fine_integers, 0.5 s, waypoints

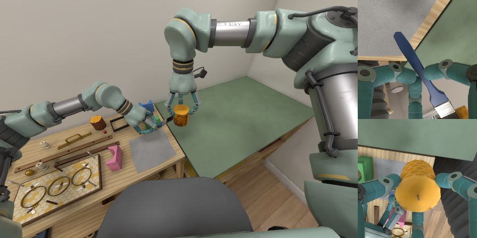R 457 -39 251, 0 0 -100, -100 -4 0, 56, tips 0 -34 146, 30 18 146, -34 20 146. L 469 83 124, 0 -59 -81, 99 -13 9, 7, tips 0 18 133, 8 -6 131, -3 -6 132. Base. Head -4 45. Camera 108 -4 548, 70 -5 -71, -6 -100 0
45688,-3874,25070,-22642,21754,9,5635,0,-3363,14638,3005,1754,14642,-3447,2048,14611,46939,8263,12396,19862,17009,-5546,659,0,1761,13282,794,-574,13140,-331,-556,13198,0,0,0,-649,7858

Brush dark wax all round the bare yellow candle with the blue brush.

45679,-3862,25173,-26748,16509,17,4143,100,-1840,14193,804,653,13741,-1449,948,13911,47181,9846,13977,19852,17009,-5515,0,0,605,12568,-257,95,12272,675,438,12209,4,-18,-6,-642,7857
